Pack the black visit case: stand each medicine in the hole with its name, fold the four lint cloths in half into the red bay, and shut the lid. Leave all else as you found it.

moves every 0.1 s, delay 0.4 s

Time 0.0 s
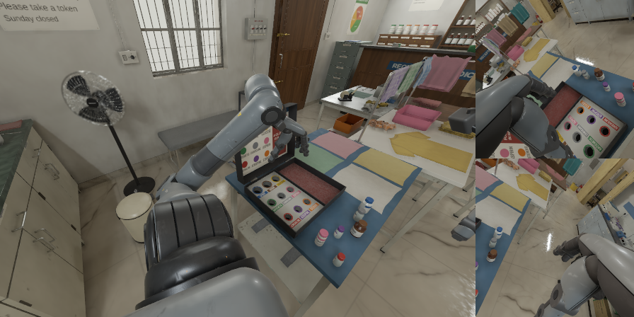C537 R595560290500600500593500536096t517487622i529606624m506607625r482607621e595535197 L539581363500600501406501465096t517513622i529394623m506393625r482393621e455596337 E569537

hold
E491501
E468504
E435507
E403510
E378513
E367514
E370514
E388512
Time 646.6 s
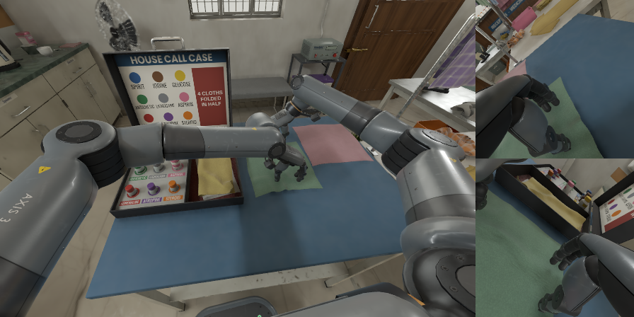C546 R536617387499600499401499487066t515506624i527587626m506589626r487541564e588562311 L541617343500600500401500488064t516492624i527412626m506412626r487459564e439551303 E489546

R500505500 L500504500
L500502500i500501500
hold
R500500499
hold
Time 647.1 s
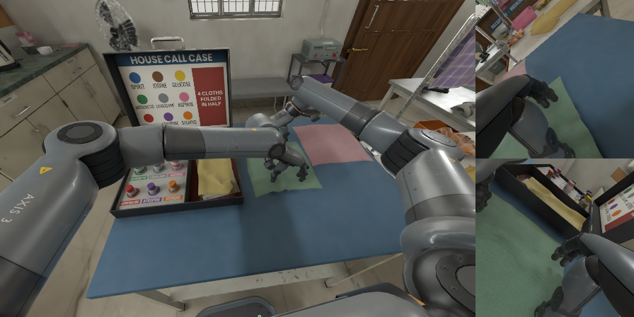C546 R536618387499600499401499487078t517500623i528593625m506594625r487540566e588563311 L541618344500600500401500488079t516501623i528406625m506406625r487460566e439552303 E489546

R500502500 L500502500
R500505500 L500505500
R500507500500500499500 L500507499500500499500
R500508500 L500507499
R499506499 L499506500
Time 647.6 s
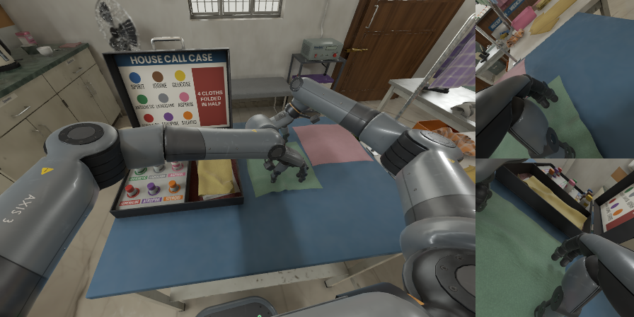C546 R536619387499600499401499487077t517500624i528593624m506594625r487540566e588563311 L541618344500600500401500488077t517500624i528407625m506406625r487460566e439552303 E489546

hold
Lm500501500
L500503500
hold
Rt500505500i499494500m500495500 Lt500494500i500504500m500505500
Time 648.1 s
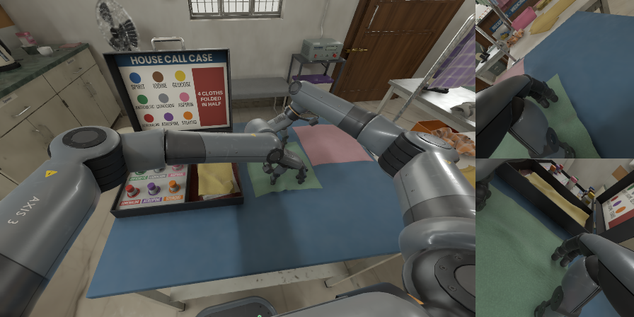C546 R536622387500600499401500487077t517500624i528593624m506593624r487540567e588564311 L542621344502600501401502488077t517500624i528407625m506406624r487460566e439554303 E489546

hold
Rt500505500i499494500m500495500 Li500504500
Rt500505500i499494500m500495500 Lt500494500i500504500m500505500
Rt500505500i499494500m500494500 Lt500493500i500504500m500505500
Rt500505500i499494500 Li500505500m500505500
Rt500505500i500495500m500495501 Lt500493500i500505500m500505500
Rt500505500i500495500m500495501 Lt500493501i500505500m500505501
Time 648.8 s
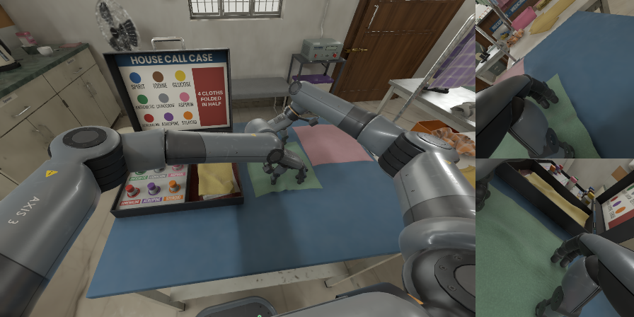C546 R535622387499600499401499487069t517504624i527587624m506592624r487540567e588564311 L542621344502600501401502488073t517498623i527410625m506408624r487460566e439554303 E489546

Rt500505500i500495500 Li500505500m500505501
Rt500504500i500495500m500495500 Lt500494500i500505500m500505500
Rt500504500i500495500 Lt500496500i500505500
Rt500504500i500495500m500499500 Lt500496500i500505500m500505500
Rt500504500i500496500 Lt500495500i500505500m500505500
